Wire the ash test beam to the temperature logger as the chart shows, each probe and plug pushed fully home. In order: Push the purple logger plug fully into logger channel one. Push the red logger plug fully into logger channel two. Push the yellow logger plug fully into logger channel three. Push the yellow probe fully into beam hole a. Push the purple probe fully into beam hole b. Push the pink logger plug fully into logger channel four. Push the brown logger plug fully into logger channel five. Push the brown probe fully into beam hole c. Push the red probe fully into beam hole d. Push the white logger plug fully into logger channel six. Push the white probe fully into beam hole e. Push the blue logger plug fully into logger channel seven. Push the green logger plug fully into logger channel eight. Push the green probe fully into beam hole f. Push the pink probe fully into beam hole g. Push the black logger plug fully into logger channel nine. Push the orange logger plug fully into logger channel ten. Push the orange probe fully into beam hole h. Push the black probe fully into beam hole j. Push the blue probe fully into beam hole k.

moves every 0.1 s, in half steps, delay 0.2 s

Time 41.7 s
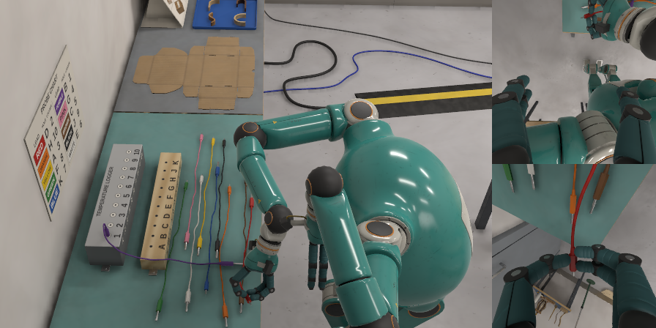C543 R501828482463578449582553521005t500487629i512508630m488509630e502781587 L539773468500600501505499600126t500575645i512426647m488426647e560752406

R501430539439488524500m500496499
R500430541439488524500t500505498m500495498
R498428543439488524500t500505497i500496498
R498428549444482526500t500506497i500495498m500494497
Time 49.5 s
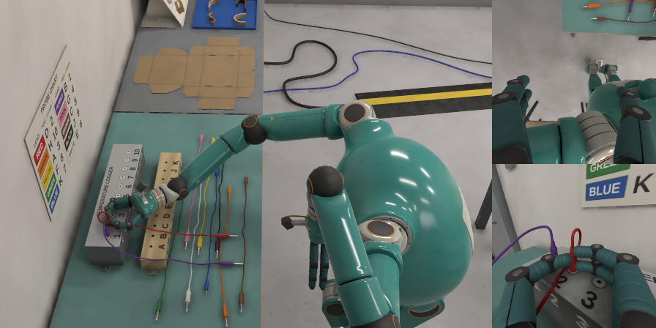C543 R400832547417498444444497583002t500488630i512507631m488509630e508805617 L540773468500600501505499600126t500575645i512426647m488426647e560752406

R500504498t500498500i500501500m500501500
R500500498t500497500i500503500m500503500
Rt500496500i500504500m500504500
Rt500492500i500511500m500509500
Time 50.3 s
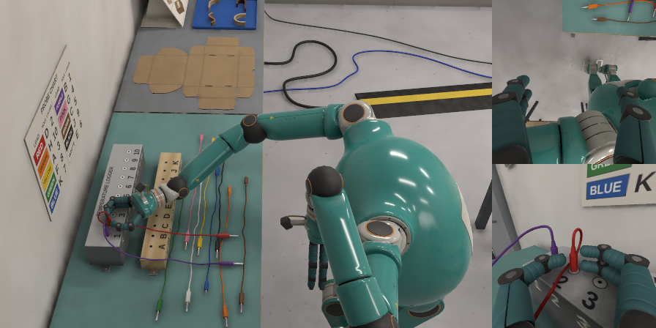C543 R401831547417500444444497583021t500480630i512518631m488518631e508805618 L540773468500600501505499600126t500575645i512426647m488426647e560752406

R531490524
R541480535502498499500i500500499
R552468548505494495500
R557456561508488492500
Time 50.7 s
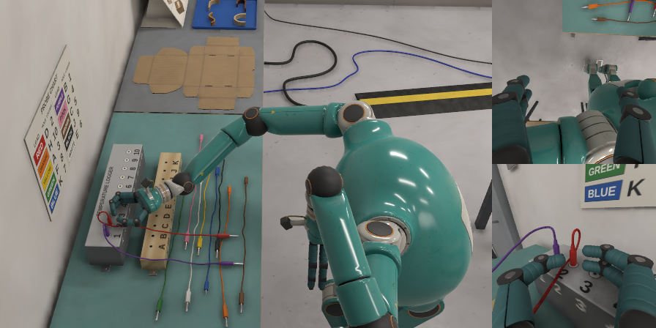C543 R407829552417501444444497582022t500480629i512519631m488518631e510802628 L539773468500600501505499600126t500575645i512426647m488426647e560752406

R559456578514486485500
R560464593519484480500
R561478603525484475500
R560492609527488472500
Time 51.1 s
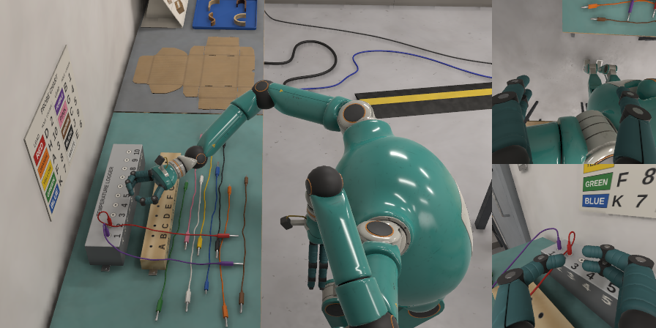C543 R420820568424515437436495576022t500480629i512519630m488519631e520788649 L539773468500600501505499600126t500575645i512426647m488426647e560752406

R561498614530490468500
R561502614531490464500
R561504614530494460500
R561504614529502458500
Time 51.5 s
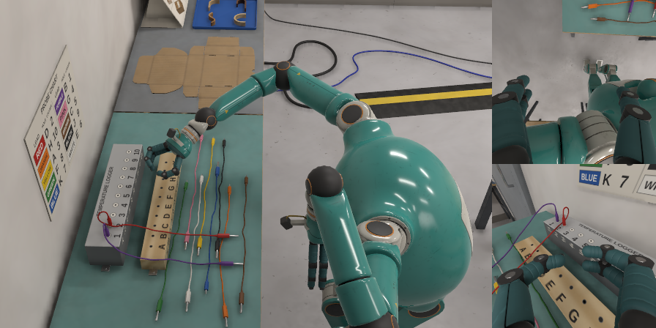C543 R434820592436545438429495570022t500480629i512519630m488519631e536784664 L540773468500600501505499600126t500575645i512426647m488426647e560752406

R559504613527510455500
R559506615526518453500
R560506616524528452500
R560508616524536452500e527460507 Le500500500
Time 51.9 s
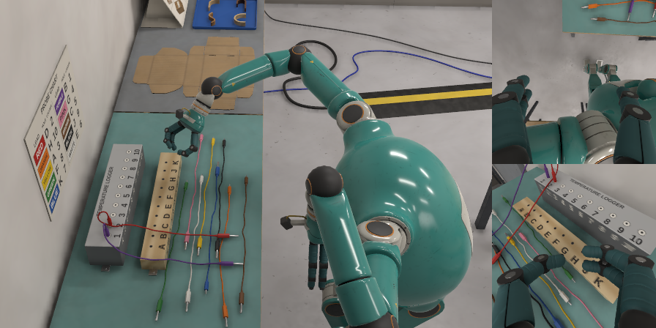C543 R448822616452574453433504574022t500480629i512519630m488519631e546773669 L540773468500600501505499600126t500575645i512426647m488426647e560752406

R558510611525542455500
R555514606525548457500
R549532596521550458500
R539550584514552458500
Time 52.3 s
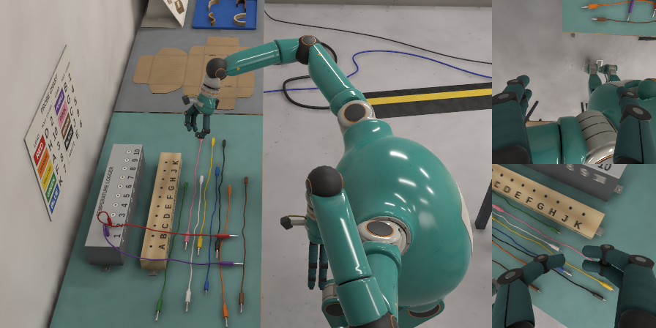C543 R462825640470593478460508591022t500480629i512519630m488519631e552766671 L540773468500600501505499600126t500575645i512426647m488426647e560752406

R530568565509548461500
R521576548506542466500
R515572532502532476500
R511554521500522484500
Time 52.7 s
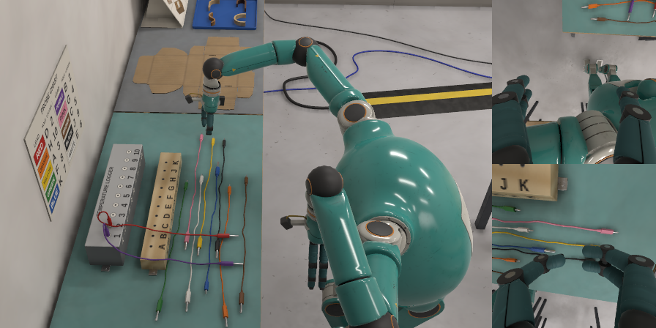C543 R470838654493599491496509600022t500480629i512519630m488519631e547770669 L539773468500600501505499600126t500575645i512426647m488426647e560752406

R507530512
R501510504
hold
hold
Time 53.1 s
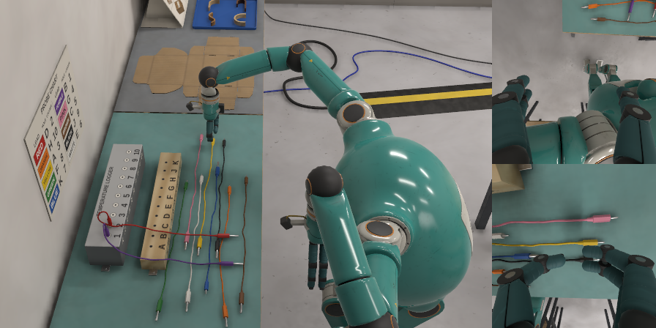C543 R471846657499600491507509599022t500480629i512519630m488519631e545773669 L540773468500600501505499600126t500575645i512426647m488426647e560752406

hold
R499520498
R499540498500498500500
R499552498
R499552498500498500500e489516495
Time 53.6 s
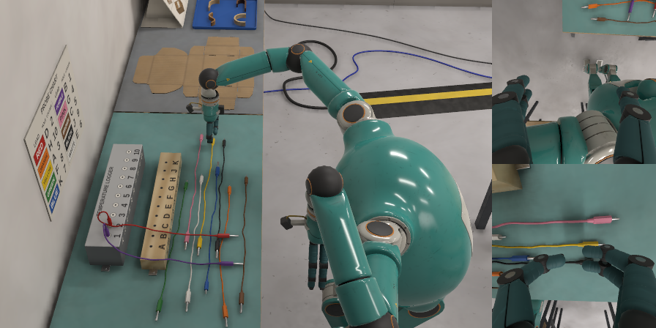C543 R471850657499600491506509599022t500480629i512519630m488519631e544775668 L540773468500600501505499600126t500575645i512426647m488426647e560752406

R500540500e491510496
R500524500
hold
R500504500
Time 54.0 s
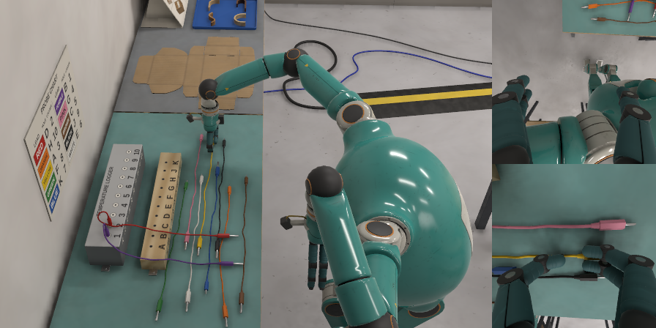C543 R471859657499600491505509599022t500480629i512519630m488518631e542778668 L539773468500600501505499600126t500575645i512426647m488426647e560752406

Ri500500501
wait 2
R501502502m500501501
R504504507
R513504522
R524504535
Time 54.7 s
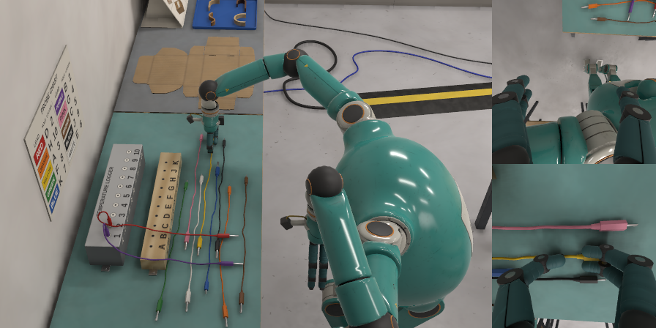C543 R471859657499600491505509599021t500480629i512518630m488518630e542778668 L540773468500600501505499600126t500575645i512426647m488426647e560752406

R530504544i500502502
R529502548m500502502
R517498539t500501500m500503502
R504494528i500503502
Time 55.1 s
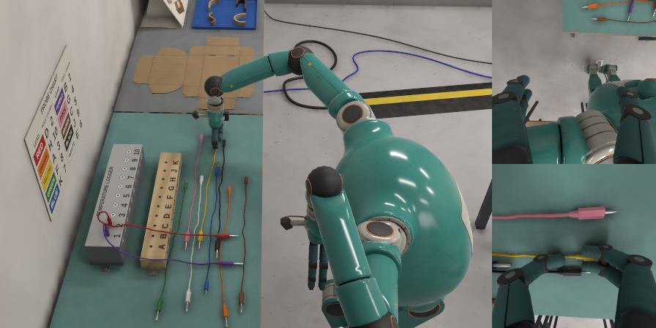C543 R476859665499600491505509599021t500480629i512517630m488518630e548776670 L540773468500600501505499600126t500575645i512426647m488426647e560752406

R497488514
R495480503500498500500
R498476500502494500500i500500499m500499499
R500476500502488500500i500499499
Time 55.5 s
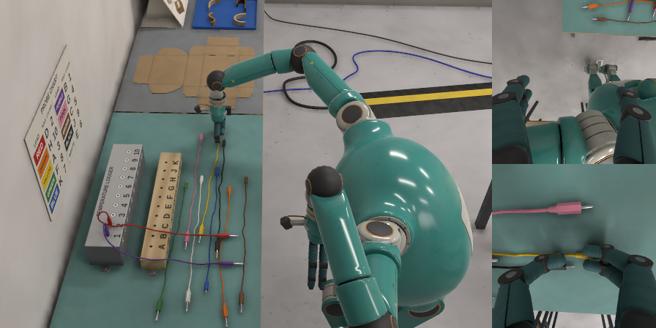C543 R476856669499600491504509599022t500480629i512520632m488520632e548776671 L539773468500600501505499600126t500575645i512426647m488426647e560752406

R500474500501474502500
R500472502501460504500
R499476504503448505500
R499480504503440505500
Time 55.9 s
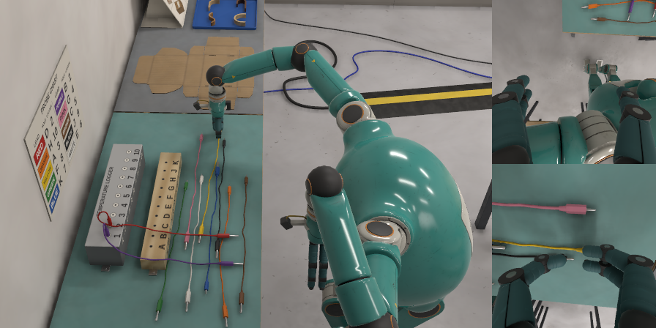C543 R476851669499600492485507599021t500481629i512519631m488519631e550774671 L539773468500600501505499600126t500575645i512426647m488426647e560752406

R501484506503434503500
R502486511505432503500
R501488513505432503500e502490500
R499488512503434503500
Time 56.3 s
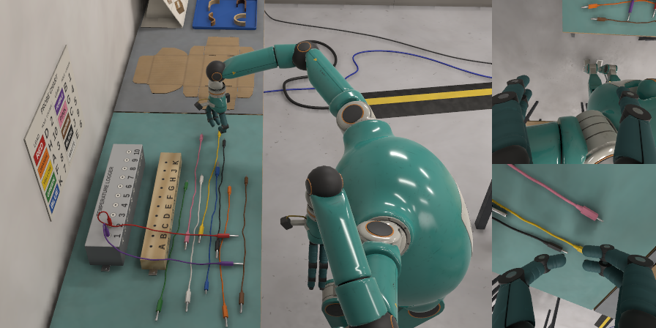C543 R476847671499600495441503581021t500481629i512519631m488519631e550773671 L539773468500600501505499600126t500575645i512426647m488426647e560752406

R500490510504436501500
R500492510506440499500
R498496508504452499500
R499500504504466499500
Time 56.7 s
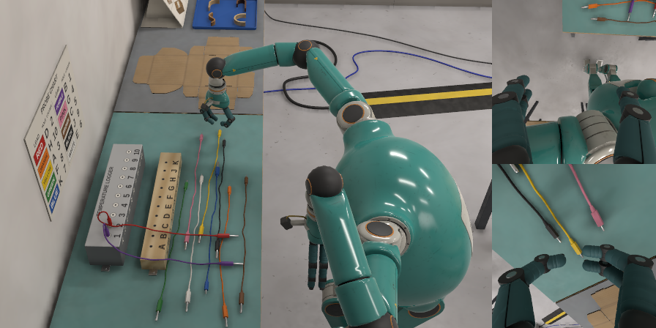C543 R476845673499600498410500545021t500481629i512519631m488519631e550772671 L539773468500600501505499600126t500575645i512426647m488426647e560752406

R501502502502482499500
hold
hold
R500500500500500500500
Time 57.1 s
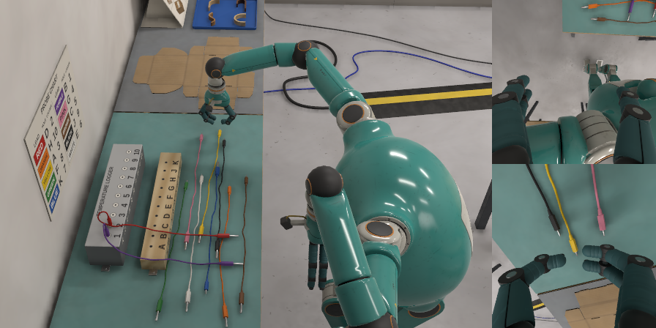C543 R477845674500600500404500529021t500481629i512519631m488519631e550772671 L539773468500600501505499600126t500575645i512426647m488426647e560752406

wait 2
R500524498
R503548497
R503560497500498500500
R503558497
R502546499
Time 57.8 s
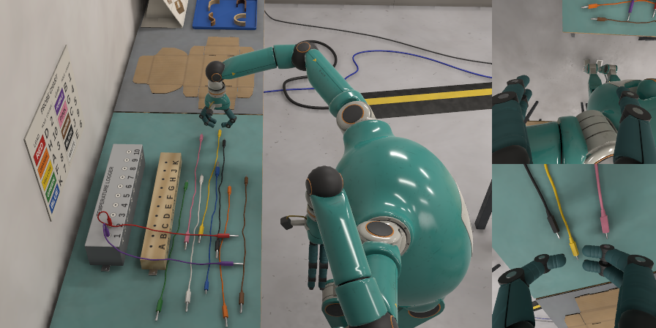C543 R477851673500600500404500529021t500481629i512519631m488519631e549775671 L539773468500600501505499600126t500575645i512426647m488426647e560752406

R500528500
R500512500
hold
hold
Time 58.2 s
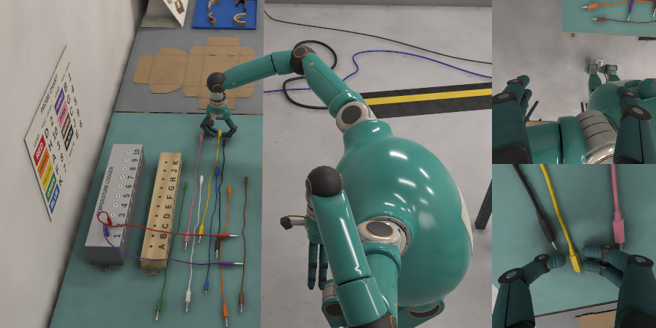C543 R477860673500600500404500529021t500481629i512519631m488519631e548778671 L539773468500600501505499600126t500575645i512426647m488426647e560752406

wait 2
Rt500504501i500495500m500495500
R500502500
Rt500504500i500495500m500495500
Rt500503500i500495500m500495500
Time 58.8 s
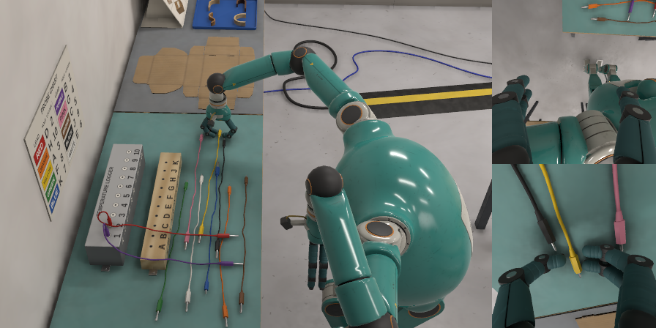C543 R477860673500600500404500528018t500482630i512517631m488517631e548778671 L539773468500600501505499600126t500575645i512426647m488426647e560752406

Rt500503500i500495500m500495500
Rt500503500i500495500m500495500
Rt500498500i500495500m500501500
Ri500495500m500501500
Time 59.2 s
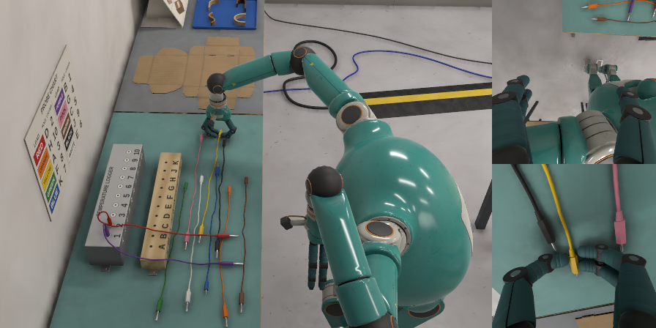C543 R477860673500600500404500528009t500486630i512511631m488512631e548778671 L540773468500600501505499600126t500575645i512426647m488426647e560752406

Ri500495500
Rt500504498i500499499m500496499
Rt500505498i500501499
hold
